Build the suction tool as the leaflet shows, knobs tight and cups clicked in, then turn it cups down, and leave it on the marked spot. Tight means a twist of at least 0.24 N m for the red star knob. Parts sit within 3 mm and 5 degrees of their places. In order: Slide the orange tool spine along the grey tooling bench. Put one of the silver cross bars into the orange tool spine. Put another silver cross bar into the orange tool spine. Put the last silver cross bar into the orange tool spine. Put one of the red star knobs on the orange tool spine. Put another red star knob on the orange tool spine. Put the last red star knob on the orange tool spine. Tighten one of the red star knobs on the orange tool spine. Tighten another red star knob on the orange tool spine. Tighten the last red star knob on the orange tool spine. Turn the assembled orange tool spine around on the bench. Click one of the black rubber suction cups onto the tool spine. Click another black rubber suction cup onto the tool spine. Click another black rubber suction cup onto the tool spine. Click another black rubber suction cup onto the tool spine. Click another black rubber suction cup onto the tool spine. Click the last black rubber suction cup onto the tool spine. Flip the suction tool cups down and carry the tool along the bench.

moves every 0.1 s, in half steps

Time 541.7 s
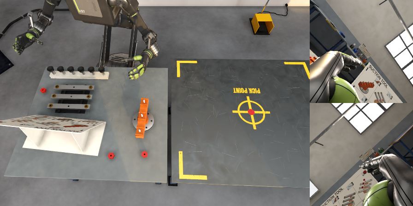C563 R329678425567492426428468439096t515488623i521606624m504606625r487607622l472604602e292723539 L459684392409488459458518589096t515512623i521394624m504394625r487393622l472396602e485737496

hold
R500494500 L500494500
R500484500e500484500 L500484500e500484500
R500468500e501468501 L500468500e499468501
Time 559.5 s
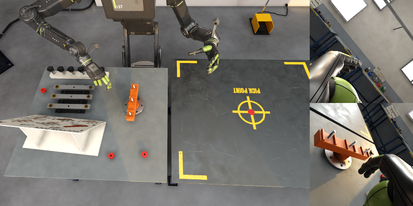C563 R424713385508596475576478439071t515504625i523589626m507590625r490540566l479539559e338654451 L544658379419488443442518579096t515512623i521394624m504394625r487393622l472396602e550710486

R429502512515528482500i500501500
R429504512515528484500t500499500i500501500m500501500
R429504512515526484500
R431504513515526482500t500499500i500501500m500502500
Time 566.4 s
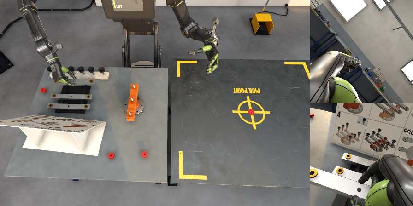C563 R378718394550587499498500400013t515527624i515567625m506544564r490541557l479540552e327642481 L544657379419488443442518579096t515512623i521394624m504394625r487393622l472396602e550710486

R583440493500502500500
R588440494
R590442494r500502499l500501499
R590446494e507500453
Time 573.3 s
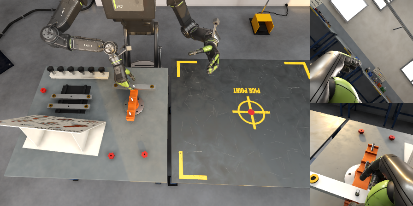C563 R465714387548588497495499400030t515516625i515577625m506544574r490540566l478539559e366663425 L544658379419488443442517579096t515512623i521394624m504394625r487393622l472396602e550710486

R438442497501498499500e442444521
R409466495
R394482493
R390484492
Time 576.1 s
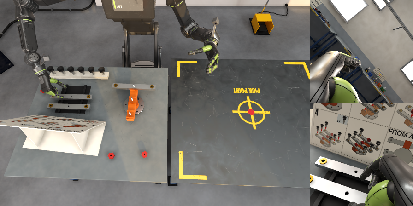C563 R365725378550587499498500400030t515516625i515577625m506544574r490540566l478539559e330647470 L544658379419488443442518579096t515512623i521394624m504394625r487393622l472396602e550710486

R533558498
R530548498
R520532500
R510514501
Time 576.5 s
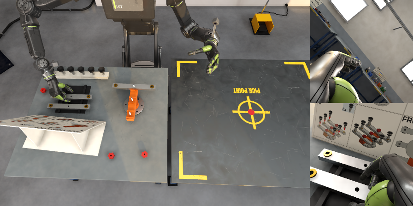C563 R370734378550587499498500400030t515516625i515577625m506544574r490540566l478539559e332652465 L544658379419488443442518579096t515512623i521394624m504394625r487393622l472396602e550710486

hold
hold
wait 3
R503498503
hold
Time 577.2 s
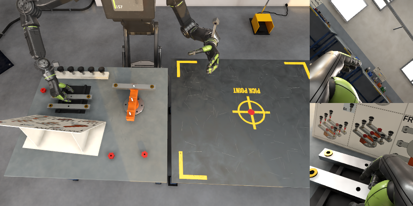C563 R371735378550587499498500400030t515516625i515577625m506544574r490540566l478539559e332652465 L544658379419488443442518579096t515512623i521394624m504394625r487393622l472396602e550710486

hold
Rt500503500i500498500
Rt500506500i500495500
Ri500495500
Rt500505500i500495500
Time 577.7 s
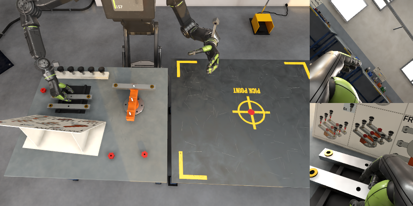C563 R371735378550587499498500400023t515521625i515573625m506544574r490540566l478539559e332652465 L544658379419488443442518579096t515512623i521394624m504394625r487393622l472396602e550710486

Rt500505500i500495500
Rt500505500i500495500
Rt500505500i500495500
Rt500506500i500499500
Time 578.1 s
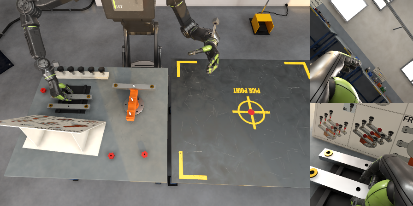C563 R370735378550587499498500400016t515526625i515569626m506544574r490540566l478539559e332652465 L544658379419488443442518579096t515512623i521394624m504394625r487393622l472396602e550710486

Rt500506500
R501498501t501506498i501493498r500500499
Rt501512496i502485496m500500497r500500497l501501498
Rt502519493i503478493
Rt502520494m500500497r500500497l501500497
Ri503480494m500500497r500500497l500500498
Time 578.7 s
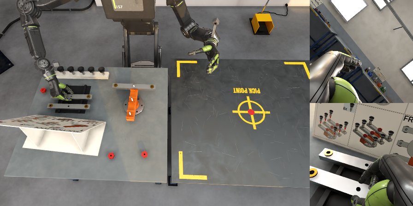C563 R371735378550587499498500400013t515528624i515567625m506544571r490540563l479540557e332652465 L544658379419488443442518579096t515512623i521394624m504394625r487393622l472396602e550710486

Rm500500497r500500497l500500498
Rm500500497r500500497l500500498
Rm500500497r500500497l501501498
R501494501
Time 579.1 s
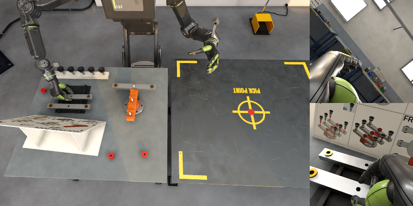C563 R371735378550587499498500400013t515528624i516567625m507544567r490540559l479540554e332652465 L544658379419488443442518579096t515512623i521394624m504394625r487393622l472396602e550710486

R501490501m500500497r500501497l500501498
R500476500
R501462501e494476506
R511446500m500501498r499501499l500501498e493464507
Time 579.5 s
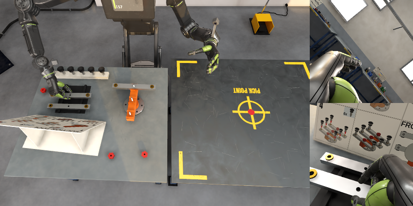C563 R371729378550587499498500400013t515528624i516567625m507544564r490541557l479541552e331649466 L544658379419488443442518579096t515512623i521394624m504394625r487393622l472396602e550710486

R524432498e493460507
R552432496e497458494
R581442493500502500500r500502499
R593450488
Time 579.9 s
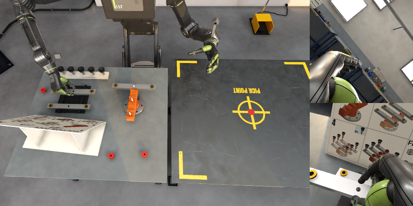C563 R381718377550587499498500400013t515528624i516567625m507545563r490542556l478542551e331641464 L544658379419488443442518579096t515512623i521394624m504394625r487393622l472396602e550710486

R595454487e513488465 Le499500499
R599456488e515504465
R600458490500502500500
R602460488
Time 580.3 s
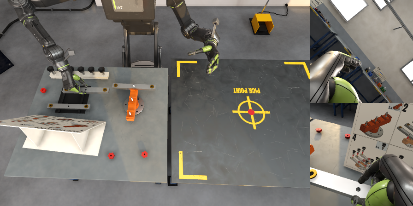C563 R402709374550587499498500400013t515528624i516567625m507545563r490543556l478542551e334640456 L544658379419488443442517579096t515512623i521394624m504394625r487393622l472396602e550711486

R603464487
R606474487500502500500
R607478488
R609484490499502499500
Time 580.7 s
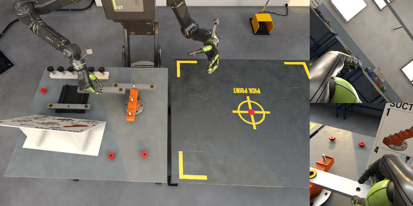C563 R429703371550587498497500400013t515528624i516567625m507545563r490543556l478542551e342642442 L544658379419488443442517579096t515512623i521394624m504394625r487393622l472396602e550710486

R607490488e560512430
R606496490e573510429
R606500490e576516435
R603506490500502500500t503520493e583520439
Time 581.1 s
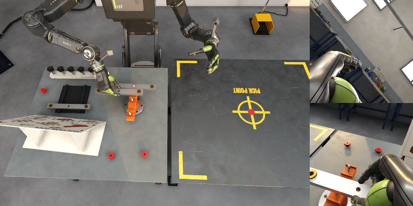C563 R452703368550587498496500400013t515528624i516567625m507545563r490543556l478542551e357645426 L544658379419488443442517579096t515512623i521394624m504394625r487393622l472396602e550710486

R598512490e583522447
R569518493e561524467
R530530498e532528487
R503526500e511518497
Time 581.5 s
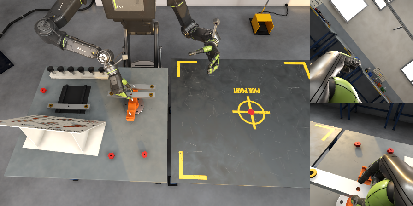C563 R465709367550587498495500400013t515528624i516567625m507545563r490543556l478542551e370650419 L545658379419488443442517579096t515512623i521394624m504394625r487393622l472396602e550710486

hold
R497498503
hold
hold
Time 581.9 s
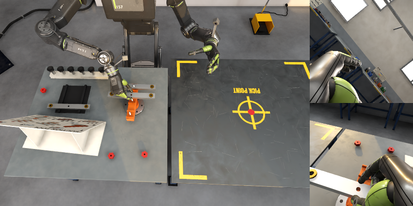C563 R465710367550587498495500400013t515528624i516567625m507545563r490543556l478542551e371651419 L544658379419488443442517579096t515512623i521394624m504394625r487393622l472396602e550710486

R496500501
R496504501499502499500
R493506501
R494506503500502497500
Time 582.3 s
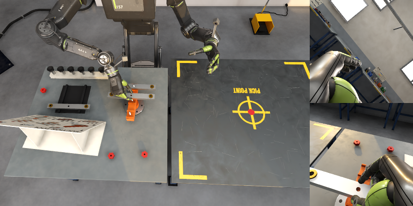C563 R464711367551586497494500400013t515528624i516567625m507545563r490543556l478542551e370652419 L544658379419488443442517579096t515512623i521394624m504394625r487393622l472396602e550710486

R496506501t503519494
R496508501
R497506503
R497506503
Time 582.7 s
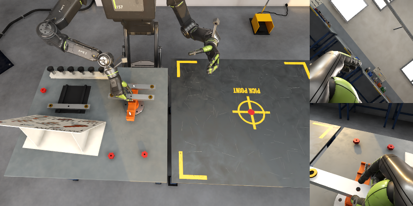C563 R464713367551586497494500400013t516528624i516567625m507545563r490543556l478542551e370654420 L544658379419488443442517579096t515512623i521394624m504394625r487393622l472396602e550710486

R499506501
R499508501
R499508501
R499508501
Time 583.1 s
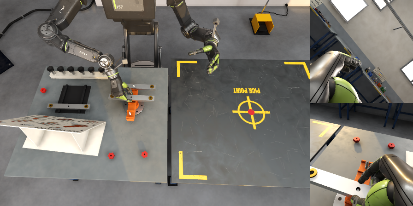C563 R464716367551586497494500400013t516528624i516567625m507545563r490543556l478542551e370656420 L544658379419488443442517579096t515512623i521394624m504394625r487393622l472396602e550710486

R499506501
R497506503
R497506503
R497508503
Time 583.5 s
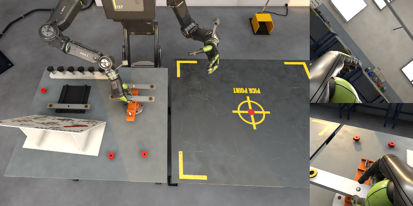C563 R464718367551586497494500400013t516528624i516567625m507545563r490543556l478542551e371657420 L544658379419488443442517579096t515512623i521394624m504394625r487393622l472396602e550710486

R499508501
R499506501
R499506501
R497506503
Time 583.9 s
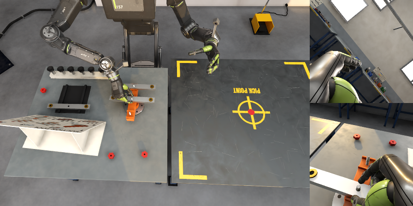C563 R464720367551586497494500400013t516528624i516567625m507545563r490543556l478542551e371659420 L544658379419488443442517579096t515512623i521394624m504394625r487393622l472396602e550710486

R497504503
hold
hold
R499500501t502514496i501486496
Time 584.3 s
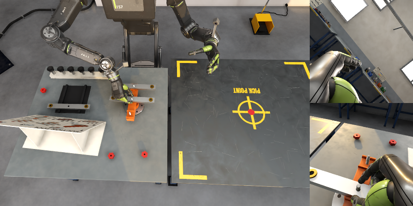C563 R464721367551586497494500400013t516528624i516567625m507545563r490543556l478542551e371659421 L544658379419488443442517579096t515512623i521394624m504394625r487393622l472396602e550710486

Rt500504499i500496499
Rt500499500i500501500
Rt500497500i500504500
Rt501494500i501506500m500500501
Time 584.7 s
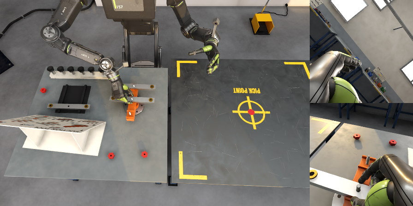C563 R464721367551586497494500400017t515525624i515570625m507545563r490543556l478542551e371659421 L544658379419488443442517579096t515512623i521394624m504394625r487393622l472396602e550710486

Rt500489500i500511500m500499505r500499502l500499501
R499498501t500492500i500507500m500500506r500498506l501498505
Ri499503500m500500506r500498504l500498504
Rm500500506r500498506l501499506
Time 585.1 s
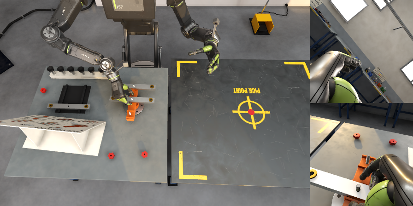C563 R464721367551586497494500400030t515516624i515577625m507544569r490541561l478540555e371660421 L544658379419488443442517579096t515512623i521394624m504394625r487393622l472396602e550710486

Rm500499505r500499505l500499504
Rl501500504
Rl500500502
R499492501r500500501
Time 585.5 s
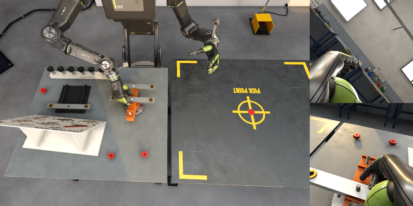C563 R464721367551586497494500400029t515516624i515577625m507543574r490540565l479539559e371660421 L544658379419488443442517579096t515512623i521394624m504394625r487393622l472396602e550710486

R499474501m500500501r500500501e499482496
R494452503e490466496
R479434502e476454502
R458432500e459452513
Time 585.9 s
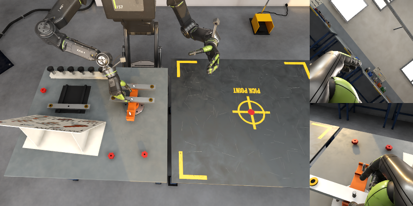C563 R461710367551586497494500400029t515516624i515577625m507543574r490540566l478539559e368653420 L544658379419488443442517579096t515512623i521394624m504394625r487393622l472396602e550710486

R428450499e441456529
R405474499e429466543
R394484499500498500500e431472550
R393486498e435476554
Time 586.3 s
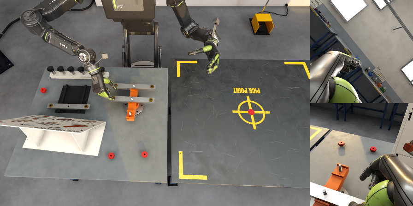C563 R441704366551586497494499400029t515516624i515577625m507543574r490540566l478539559e354645429 L544658379419488443442517579096t515512623i521394624m504394625r487393622l472396602e550710486

R393488498500498500500e442476555
R393494498e449476554
R392498495500498500500e455472551
R394506499
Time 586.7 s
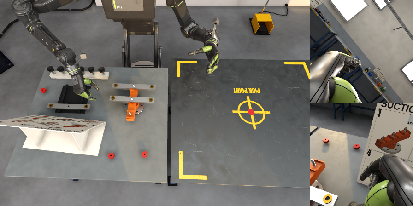C563 R417704364551586497496499400029t515516624i515577625m507543574r490540566l478539559e343640441 L544658379419488443442517579096t515512623i521394624m504394625r487393622l472396602e550710486

R395506498
R395512498501498501500
R395520498
R398522498500498500500
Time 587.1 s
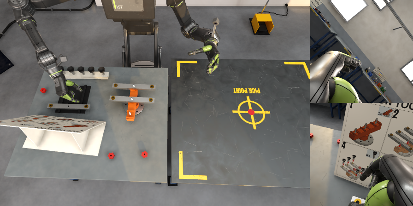C563 R394708363551586498496500400029t515516624i515577625m507543574r490540566l478539559e337638450 L544658379419488443442518579096t515512623i521394624m504394625r487393622l472396602e550710486

R398528500500498500500
R400528499
R401530498500498500500
R404528498499496501500
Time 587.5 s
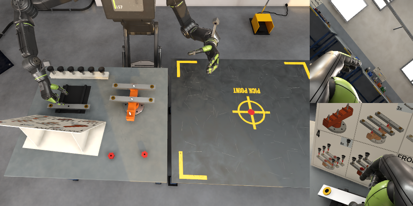C563 R372715362551586498497500400029t515516624i515577625m507543574r490540566l478539559e334645457 L544658379419488443442518579096t515512623i521394624m504394625r487393622l472396602e550710486

R419524499e501522504
R441516500
R470506499
R493502501
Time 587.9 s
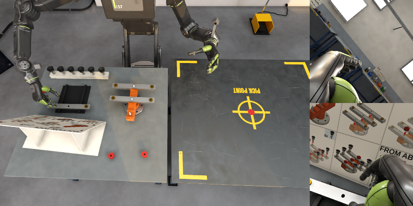C563 R361718362550586498498500400029t515516624i515577625m507543574r490540566l478539559e334649457 L544658379419488443442517579096t515512623i521394624m504394625r487393622l472396602e550710486

hold
hold
R513518501
R524540501
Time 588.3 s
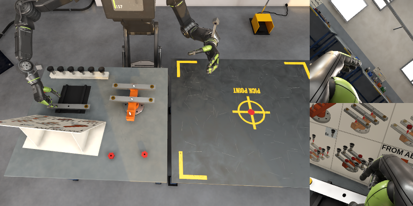C563 R363721362550587498498500400029t515516624i515577625m507543574r490540566l478539559e335650457 L544658379419488443442518579096t515512623i521394624m504394625r487393622l472396602e550710486

R531554503
R533556501
R530548501
R521536501
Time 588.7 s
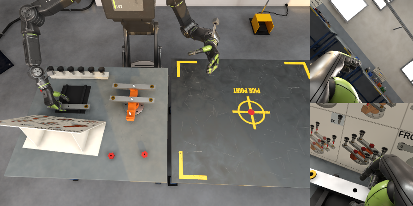C563 R369733362550586498498500400029t515516624i515577625m507543574r490540566l478539559e337656454 L544658379419488443442518579096t515512623i521394624m504394625r487393622l472396602e550710486

R511518503
hold
R501496501
hold
Rt500505500i500496500
